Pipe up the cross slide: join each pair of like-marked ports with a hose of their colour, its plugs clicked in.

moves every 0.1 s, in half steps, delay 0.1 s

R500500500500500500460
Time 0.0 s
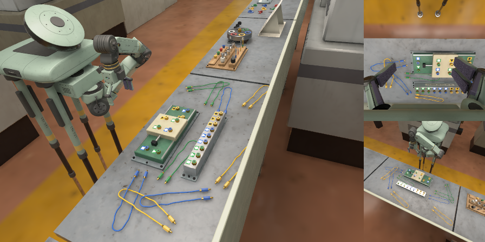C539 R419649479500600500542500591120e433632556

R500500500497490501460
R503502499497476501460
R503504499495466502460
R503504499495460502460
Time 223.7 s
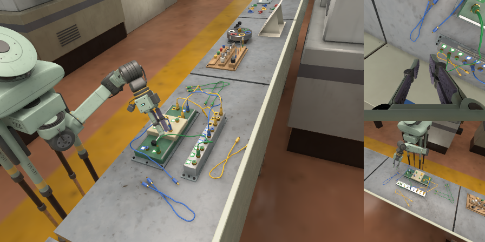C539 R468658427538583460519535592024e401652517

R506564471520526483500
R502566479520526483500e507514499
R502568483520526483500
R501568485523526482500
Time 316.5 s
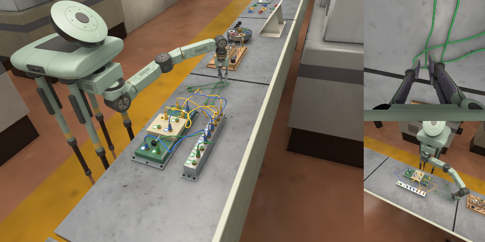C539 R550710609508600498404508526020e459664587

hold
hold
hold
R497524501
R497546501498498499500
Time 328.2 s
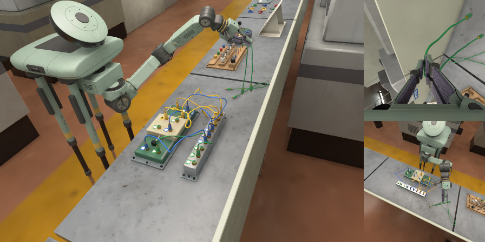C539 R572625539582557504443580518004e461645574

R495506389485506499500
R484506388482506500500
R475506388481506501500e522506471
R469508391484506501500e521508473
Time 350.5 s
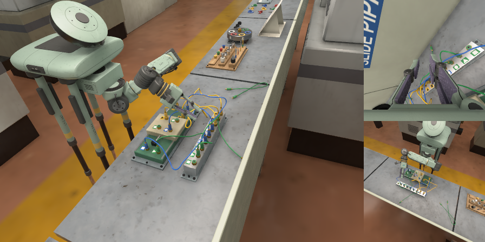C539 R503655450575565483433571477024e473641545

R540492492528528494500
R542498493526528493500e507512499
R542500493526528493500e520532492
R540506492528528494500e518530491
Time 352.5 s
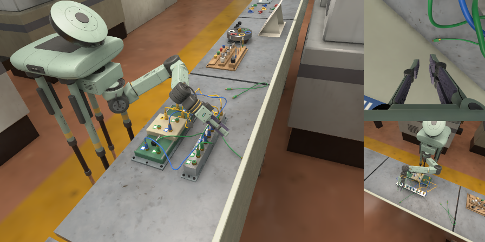C539 R530680444570566472495544590024e477652550

R519536494525530491500
R521534495526530489500
R523532494524528488500
R527528491523528490500
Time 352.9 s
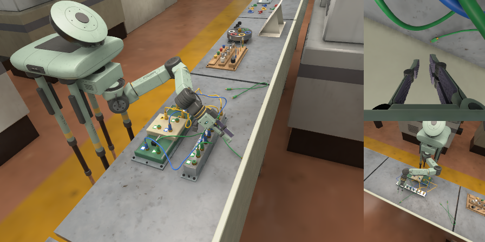C539 R535688443568566470518525595024e478655550

R530526491525530491500
R533520492524530488500
R533518492524528488500
R533518492524528488500
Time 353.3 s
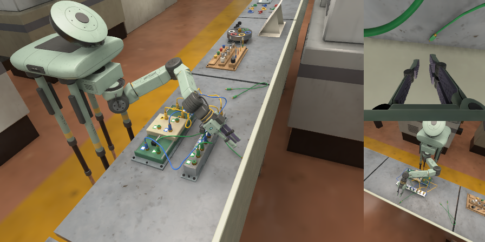C539 R541693441567566467539506592024e479655549

R533522492524530488500
R528528494523530487500
R522534496523530485500
R516540499523528485500
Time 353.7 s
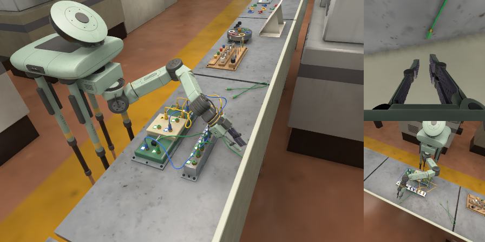C539 R547697439566567465557486581024e479656546

R511544501523528485500
R507544504515524488500
R504538505509516491500
R503524504
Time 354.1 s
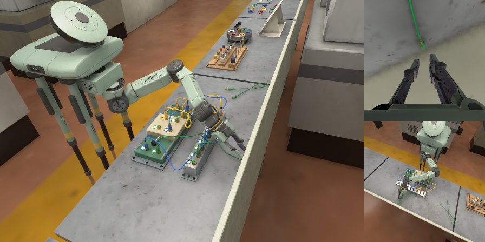C539 R550706440565567463569469566024e480658546

hold
R500500500500500500500
hold
hold
R496476503
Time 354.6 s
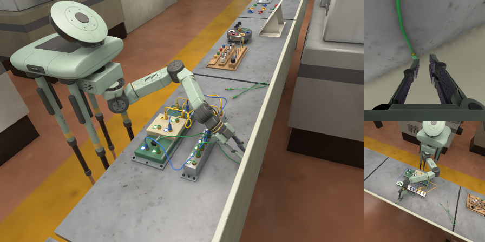C539 R550708440565566463570468564024e480659547

R491450504
R488422505e487464502
R492406503500498500500e488468501
R497396501e495480493
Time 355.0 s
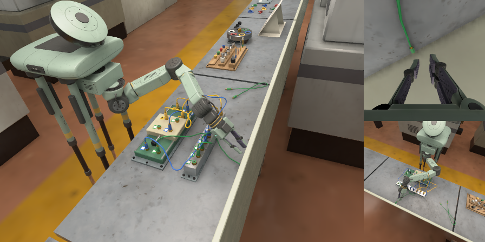C539 R548699440565566463570468564024e478654548

R499392497502498501500e496482487
R502392488502498501500e501486471
R505402473500498500500e508490455
R512452446e512496434
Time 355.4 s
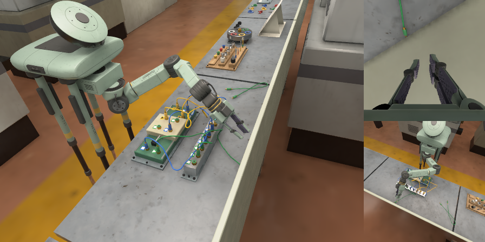C539 R548673439565567464569468565024e478650542

R518506426500498500500e516508422
R513560439e517526446
R507596470500496500500e516540481
R505614491
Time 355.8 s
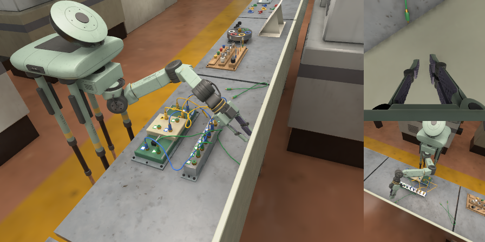C539 R551674427565568465569468565024e480652532

R503610495
R503604499e509532509
R504586502500498500500
R503568504
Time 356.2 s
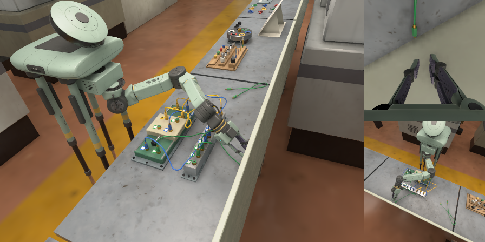C539 R552699426566567466567468567024e483662533

R503552504
R503528504
hold
hold
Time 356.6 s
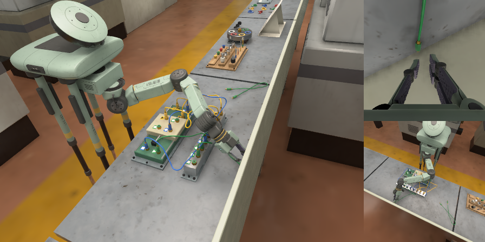C539 R552708427566567467567468567024e484665533

hold
hold
hold
R502498501
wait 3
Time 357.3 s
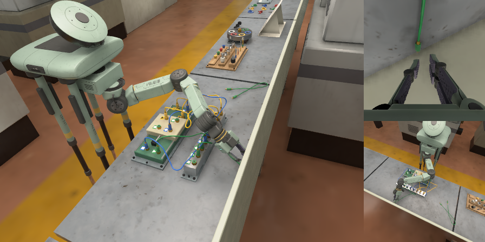C539 R552708427566567467567468567024e484665533

R496510498500508500500
R494518499498516499500
R494524499498520499500
R494524499500518500500
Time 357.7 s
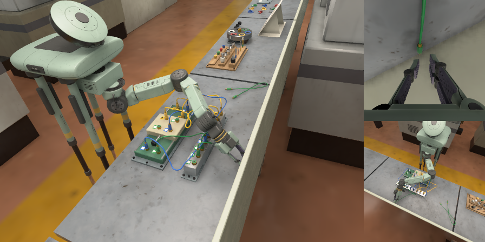C539 R552711427564567461571468562024e484666535

R497530501500512500500
R502534501500504500500
R505528503
R504516502
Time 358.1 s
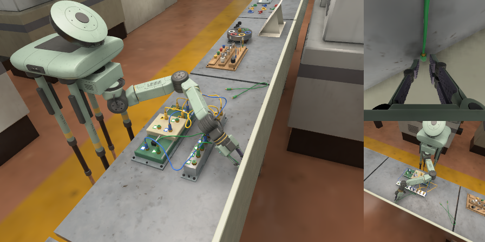C539 R551717427561567457576468557024e484670538

R501508503
hold
hold
R500502500500500500476
hold
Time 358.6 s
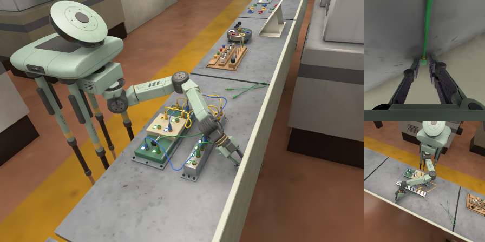C539 R552719427561567457575468557024e485671538

hold
hold
hold
hold
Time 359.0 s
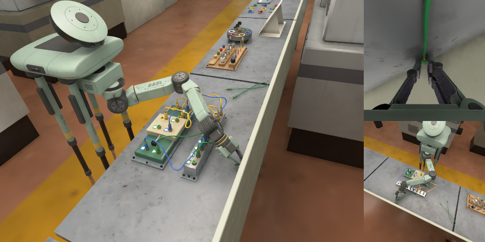C539 R552719427561567457575468557013e485671538

hold
hold
hold
hold
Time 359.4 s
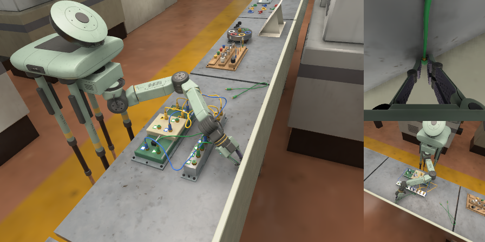C539 R552719427561567457575468557013e485671538

R499474502
R498448504496498503500
R494424508489492512500
R492414511482486522500
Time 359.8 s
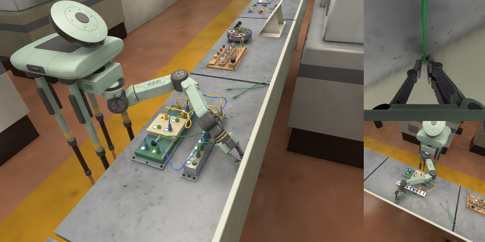C539 R551712428560567457575470559013e484669539

R493406514480482526500e493474510
R490404515480482526500e494478508
R487402516479480527500e492474507
R486406518482480527500
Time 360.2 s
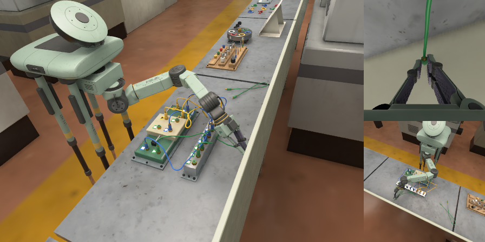C539 R549689431552571453569497572013e482661541

R485404519482480527500
R485408519482480527500
R484406521481480528500
R483410520483480527500
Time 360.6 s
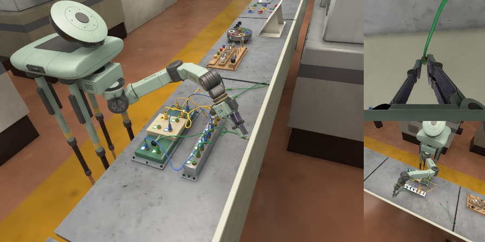C539 R545668436544575450556521581013e480654542

R480408521483480527500
R477410522483480527500
R477412526485480528500e494482486
R473416531485480528500e496484487
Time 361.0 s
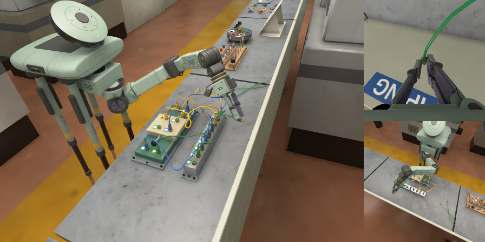C539 R541651440537577448539538584013e478648540

R464428540487478529500e489482503
R453440548487478529500e492492516
R444458556487478529500e495504536
R437478564489480530500
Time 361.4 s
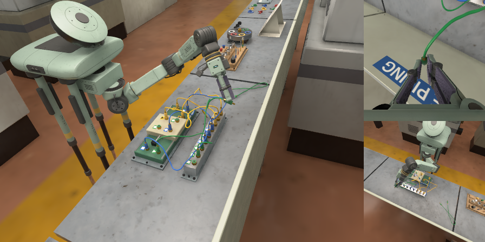C539 R531635451528578444513555583013e476645543

R434486567489480530500
R431486568489480530500
R431488568490478533500
R431492568491480534500
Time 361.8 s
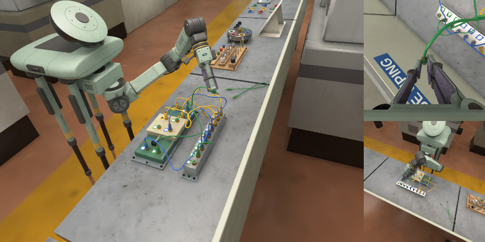C539 R518632463521578442491561579013e473646554

R432498566492480532500
R431502568492480532500e467510568
R431502568492480532500e460506569
R431504568492480532500
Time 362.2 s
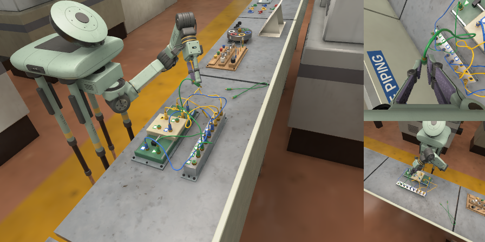C539 R503632478512578439464561571013e467649568

R432512566494480533500
R432522566496480534500
R436542562496480534500
R446560551496480534500
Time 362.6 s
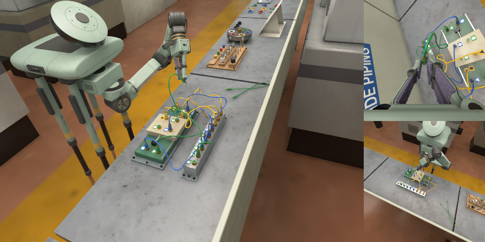C539 R487636493503577437438551559013e457656586

R459578540496480534500
R470590532498480535500
R479598523498480535500e466568543
R485596515499482533500e468562535
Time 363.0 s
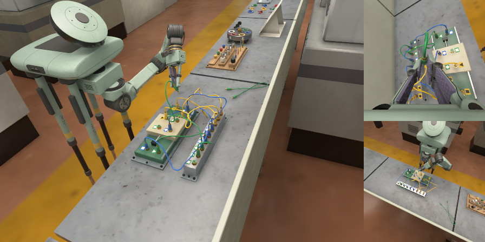C539 R480652500495575435421537549013e451667595

R487598511499482533500e468564531
R491596509500482531500
R494590508502482530500
R497582505501484528500
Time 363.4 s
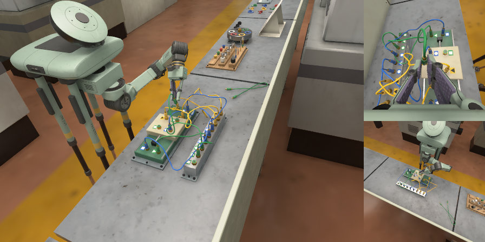C539 R478673502486573433408516537013e445681601

R498566504501488519500
R499552502502494510500
R500528500
hold
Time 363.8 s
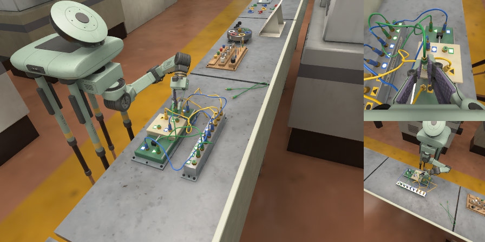C539 R478686503482571432405504530013e441691604

R500500500500500500500
hold
hold
hold
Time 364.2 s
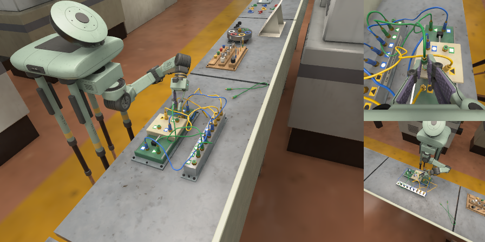C539 R478686503482571432405504530013e441691604

hold
hold
R499502502
R503518508500500504500
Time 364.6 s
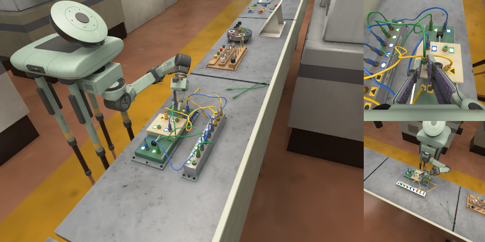C539 R478686503482571432405504530013e441691604

R506534514501500507500
R504532509502500505500
R500518500
R497508494
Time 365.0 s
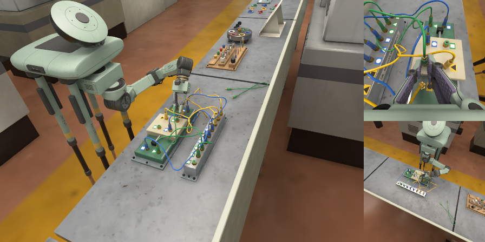C539 R478692505479571432405501530013e440694604

R496502491
R497500492
R499500493
hold
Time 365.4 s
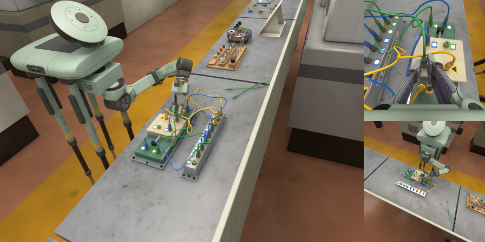C539 R478692503479571433405501530013e440694604

R500504500
R500510500
R498518499
R498520499
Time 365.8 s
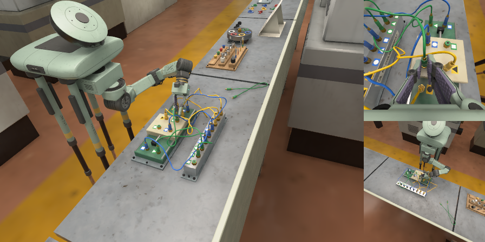C539 R478694503480570432405501530013e440696604

R499522497504500500500e496498503
R499524497507500499500
R499528497510500498500
R499532497
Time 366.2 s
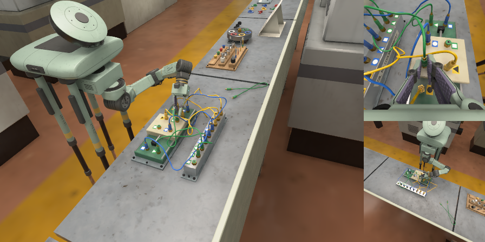C539 R478695503480570432404502529013e439696604

R500534496512502499500
R500532496
hold
hold
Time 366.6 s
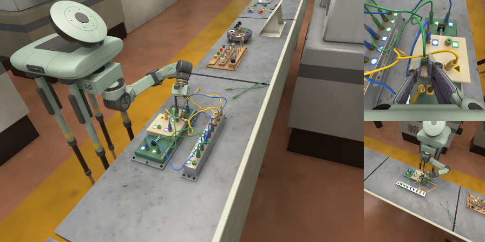C539 R478696503480571433405502530013e439696604

R499516497504500500500
R500504500502500501500
R500500500500500500500
R500496500500500500511
hold
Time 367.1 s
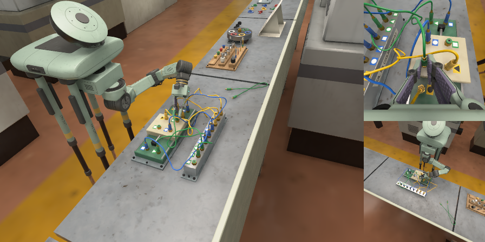C539 R478696503480571433405502530013e439696604

hold
hold
hold
R501500503
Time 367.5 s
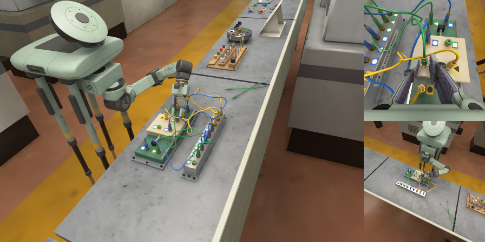C539 R478695503480571433405501530024e439696604

R501496507
R502488513
R504480518
R506472523
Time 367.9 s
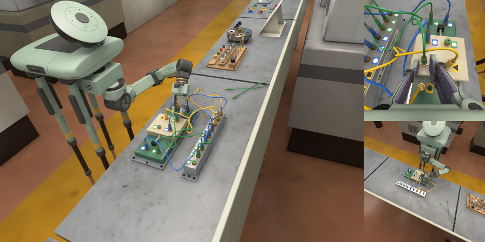C539 R478694504480571433405501530024e439695604

R509460527
R508440524
R506416519
R505400516
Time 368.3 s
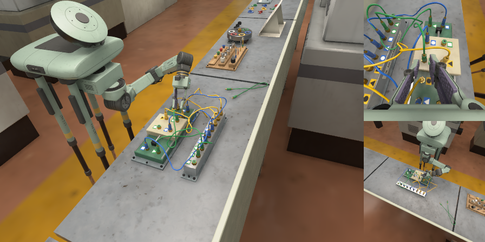C539 R480682510480571433405501530024e440687604

R505398516e514430491
R504408513e509434491
R502422513e507446490
R502456505
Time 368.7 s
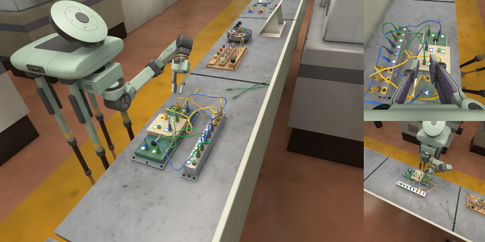C539 R481664513480571433405502530024e442676603

R502486501
hold
hold
hold
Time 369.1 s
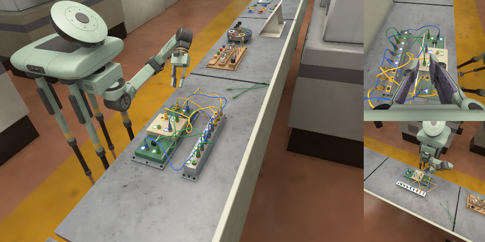C539 R481658514480571433405501530024e442672602

hold
hold
R500502500
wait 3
B500501500
B500506500
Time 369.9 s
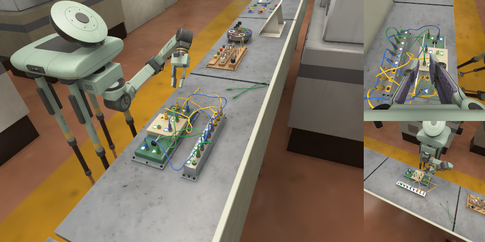C539 R481658514480571433405501530024e442673602

B500514500
B500522500
B500528500
B500532500
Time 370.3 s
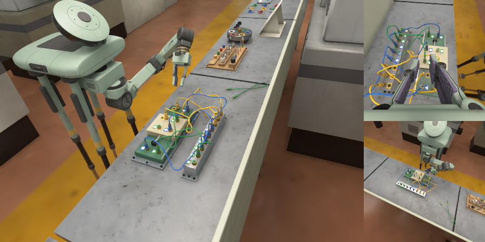C539 R484658520480571433405502530024e446672610

B500535500
B500539501
B500540501
B500540500
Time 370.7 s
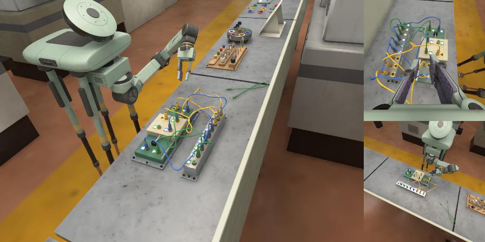C539 R489658532480571433405502530024e451672620

B500539500
B500536500
B501531500
B501526500
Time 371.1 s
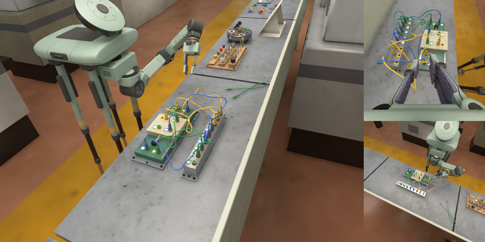C539 R497658548480571433405501530024e458673636

B500519500
B500513500
hold
hold
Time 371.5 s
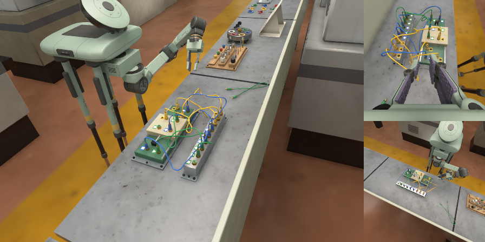C539 R501658556480571433405502530024e462673644

hold
hold
hold
hold
